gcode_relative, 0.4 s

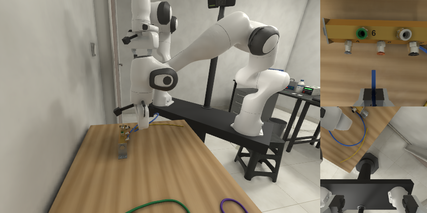R 512 -130 372, 0 0 -100, 0 -100 0, 80. L 677 36 94, 4 -2 -100, -60 -80 -1, 5. Camera 1062 452 393, -73 -59 -35, -64 77 4

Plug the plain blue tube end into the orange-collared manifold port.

T1 G91 G1 X0.0 Y-0.1 Z0.0
T2 G91 G1 X4.5 Y-12.3 Z-1.1 A0.7 B1.9 C-0.8 S0.4
